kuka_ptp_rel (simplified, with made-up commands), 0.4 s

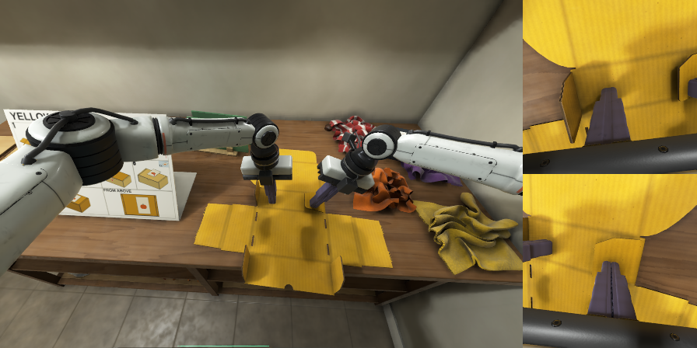R joints 76 48 -93 96 91 -62 52, 480 -161 26, 4 34 -94, -11 -93 -34, 0. L joints 83 5 -103 68 93 -68 55, 501 -34 15, -1 -14 -99, -11 -98 14, 0. Torso joints 379. Base. Head 0 49. Camera 147 1 535, 66 0 -75, 0 -100 0

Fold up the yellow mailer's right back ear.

R: PTP_REL {A1 1.71, A2 2.84, A3 0.65, A4 1.63, A5 1.50, A6 -2.06, A7 -1.21}
R: GRIP(5.0)
L: PTP_REL {A1 0.04, A2 0.01, A3 -0.01, A4 0.13, A5 -0.04, A6 0.00, A7 0.12}
